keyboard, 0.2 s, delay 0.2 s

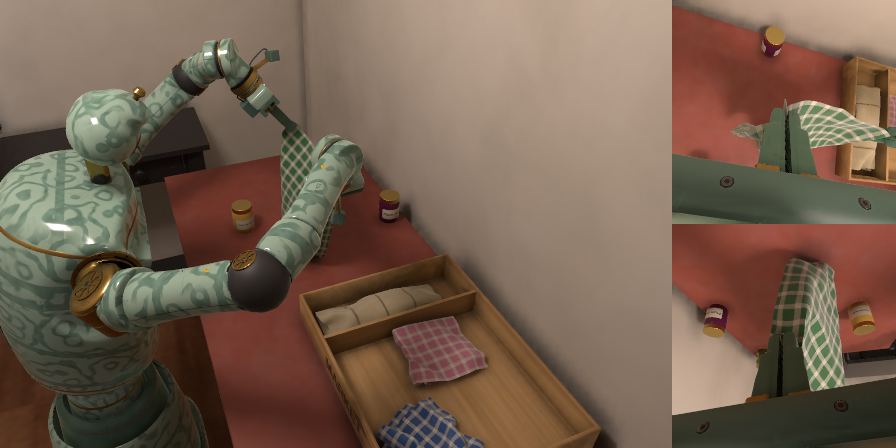R -16 671 976, -7 82 56, -95 11 -29, 2. L -111 573 1145, 62 78 11, 33 -13 -93, 2. Base. Camera 906, 0 60 80, 100 1 0

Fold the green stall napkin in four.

R> d1 r12 k2 l2 x1 L> d2 f13 w3 k5 q4 l2 x1
